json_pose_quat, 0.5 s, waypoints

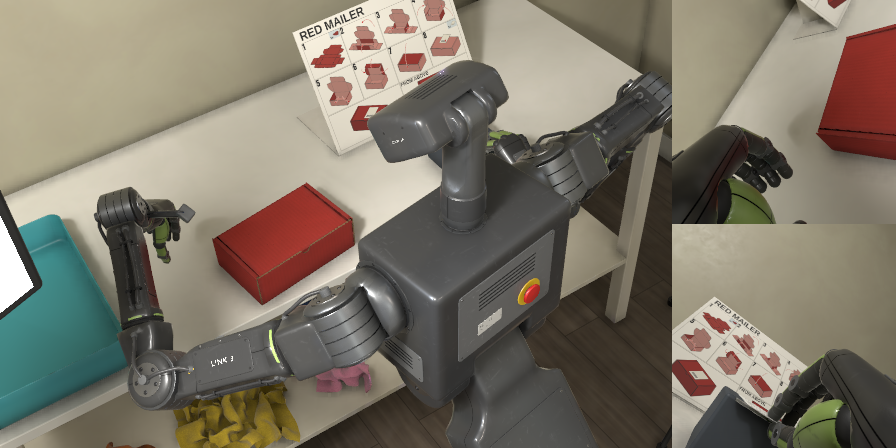R 398 -454 79, 87 -12 -47, 47 -7 88, 0, tips 15 40 124, 21 53 125, 4 54 125, -13 52 121, -27 50 110. L 547 239 183, 1 -1 -100, -70 71 -1, 40, tips 15 -19 124, 21 -75 125, 4 -74 125, -13 -75 122, -27 -77 109. Base. Camera -654 700 1391, 59 -41 -69, -64 -76 -9
{"right": {"position": [0.398, -0.454, 0.079], "rotation": [0.385, 0.648, 0.563, 0.339], "gripper": 0.000, "thumb": [0.015, 0.040, 0.124], "index": [0.021, 0.053, 0.125], "middle": [0.004, 0.054, 0.125], "ring": [-0.013, 0.052, 0.121], "little": [-0.027, 0.050, 0.110]}, "left": {"position": [0.547, 0.239, 0.183], "rotation": [0.002, -0.380, 0.925, -0.004], "gripper": 0.040, "thumb": [0.015, -0.019, 0.124], "index": [0.021, -0.075, 0.125], "middle": [0.004, -0.074, 0.125], "ring": [-0.013, -0.075, 0.122], "little": [-0.027, -0.077, 0.109]}, "base": [0.000, 0.000, 0.000]}

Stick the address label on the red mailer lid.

{"right": {"position": [0.403, -0.455, 0.106], "rotation": [0.383, 0.649, 0.564, 0.338], "thumb": [0.016, 0.052, 0.119], "index": [0.020, 0.044, 0.122], "middle": [0.004, 0.049, 0.123], "ring": [-0.012, 0.051, 0.121]}, "left": {"thumb": [0.015, -0.020, 0.125]}}
